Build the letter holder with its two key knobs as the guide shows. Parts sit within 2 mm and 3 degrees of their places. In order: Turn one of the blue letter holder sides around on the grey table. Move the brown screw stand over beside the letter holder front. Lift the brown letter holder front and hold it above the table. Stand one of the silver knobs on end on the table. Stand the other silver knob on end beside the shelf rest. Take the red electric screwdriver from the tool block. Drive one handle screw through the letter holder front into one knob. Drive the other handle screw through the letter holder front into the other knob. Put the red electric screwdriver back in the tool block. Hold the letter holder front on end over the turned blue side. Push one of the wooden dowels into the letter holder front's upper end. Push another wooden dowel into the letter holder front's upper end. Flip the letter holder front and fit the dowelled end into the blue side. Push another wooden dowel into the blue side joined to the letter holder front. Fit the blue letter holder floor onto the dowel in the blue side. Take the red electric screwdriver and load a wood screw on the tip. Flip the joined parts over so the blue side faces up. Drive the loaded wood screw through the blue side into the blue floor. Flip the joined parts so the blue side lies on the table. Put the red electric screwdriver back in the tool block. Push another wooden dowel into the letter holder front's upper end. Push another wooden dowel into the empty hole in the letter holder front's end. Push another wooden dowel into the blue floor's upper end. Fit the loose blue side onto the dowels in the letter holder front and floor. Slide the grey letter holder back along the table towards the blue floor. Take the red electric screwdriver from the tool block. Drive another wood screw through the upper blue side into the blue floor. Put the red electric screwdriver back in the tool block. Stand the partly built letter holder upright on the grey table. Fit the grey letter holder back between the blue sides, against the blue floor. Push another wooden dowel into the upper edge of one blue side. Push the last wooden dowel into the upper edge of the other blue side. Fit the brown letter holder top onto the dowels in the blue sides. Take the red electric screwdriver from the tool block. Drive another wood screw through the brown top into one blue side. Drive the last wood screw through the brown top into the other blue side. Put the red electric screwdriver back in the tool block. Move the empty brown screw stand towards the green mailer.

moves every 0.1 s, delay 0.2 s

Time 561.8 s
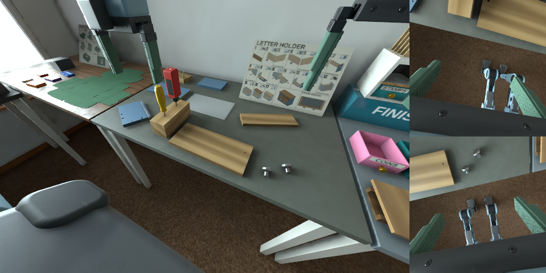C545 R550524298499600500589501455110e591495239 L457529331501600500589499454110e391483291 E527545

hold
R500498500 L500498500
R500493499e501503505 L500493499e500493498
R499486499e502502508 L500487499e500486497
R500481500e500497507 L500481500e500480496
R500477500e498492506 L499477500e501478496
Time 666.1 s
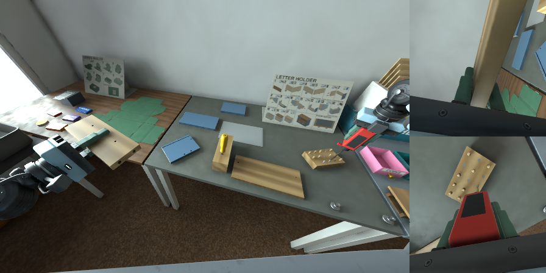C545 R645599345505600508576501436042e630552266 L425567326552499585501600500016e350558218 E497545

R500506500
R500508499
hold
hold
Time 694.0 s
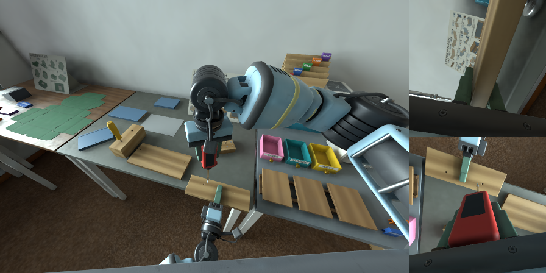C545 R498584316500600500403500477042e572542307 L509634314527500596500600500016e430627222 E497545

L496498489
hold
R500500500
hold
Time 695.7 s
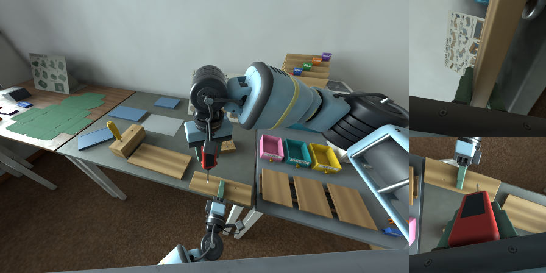C545 R498585316501600500403501477042e572542307 L513636322525499597499600501016e435627227 E497545

L500501500
L500502500
L500503500
L500503500
L500503500
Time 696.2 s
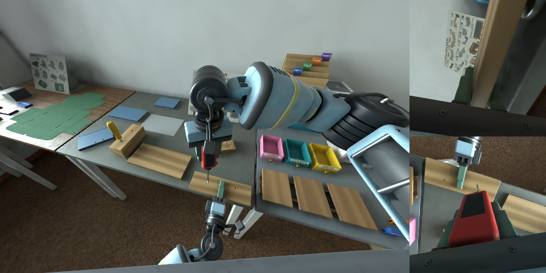C545 R498585316501600500403501477042e572542307 L513637322525499597499600501016e435627227 E497545

L500503500
L500499500
hold
hold
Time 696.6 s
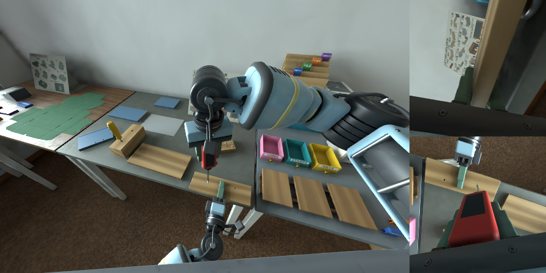C545 R498585316501600500403501477042e572542307 L513637322525498597500600502016e436627227 E497545

hold
hold
hold
R499506509
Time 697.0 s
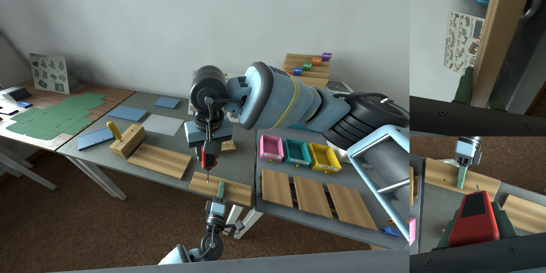C545 R498585316501600500403501477042e572542307 L513637322525499597499600501016e436627227 E497545

R499513518
R499517518
R499516513
R499510506 L500500499
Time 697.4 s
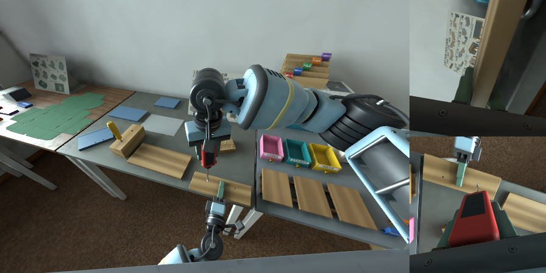C545 R498588320501600500403501477042e572544307 L513637322525499597499600501016e436627227 E497545

R500503502501500501500
hold
hold
hold
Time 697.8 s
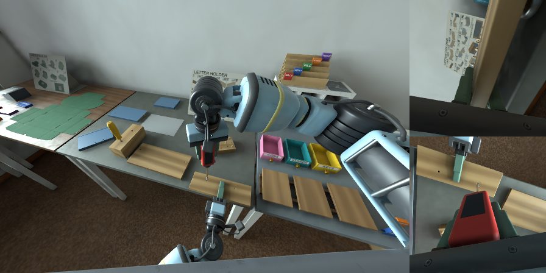C545 R497593323500600500403500477042e572547307 L513637322525499597499600501016e436627227 E497545

R500501499
R499503498
R499504498
R500504499
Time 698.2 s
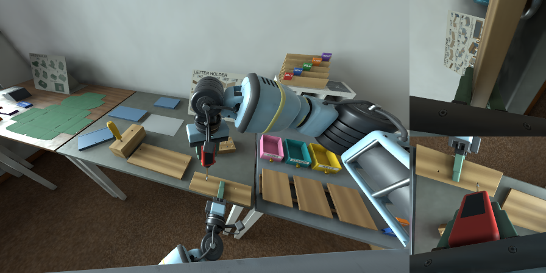C545 R497593323500600500403500477042e572547307 L513637322525499597499600501016e436627227 E497545

R500505500
R500499500
hold
hold
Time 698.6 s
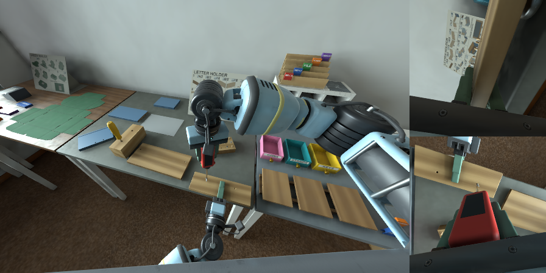C545 R497594323500600501403500477042e571547307 L513637322525499597500600501016e435627227 E497545

hold
hold
hold
hold
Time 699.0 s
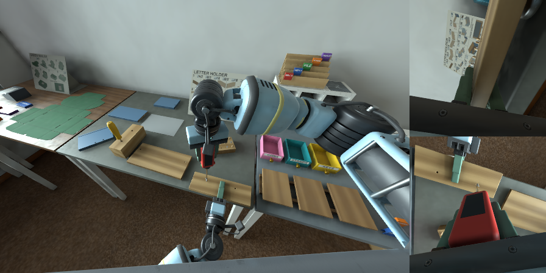C545 R497594323500600500403500477042e571547307 L513637322525499597500600501016e435627227 E497545

R501499500
hold
R501501500
R500503500
